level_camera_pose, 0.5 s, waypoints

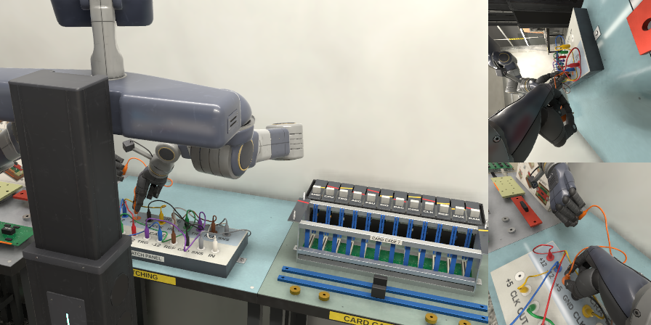R -297 708 1341, -35 90 -28, -24 20 95, 0, tips 10 38 123, 17 56 126, 7 45 63, -10 43 56, -22 42 51. L -359 688 1488, 74 61 26, -33 0 94, 0, tips 18 -38 106, 19 -52 108, 7 -45 63, -10 -43 56, -22 -42 51. Base. Camera 787, 0 39 92, 100 -1 0
R426677585465590472476520595000t500500500i500500500m500500500r500500500l500500500 L410672622574561526467500594000t500500500i500500500m500500500r500500500l500500500 B500500500

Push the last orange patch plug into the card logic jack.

R426677585465590473476520595000t508526488i504471485 Lt500496498i501506496
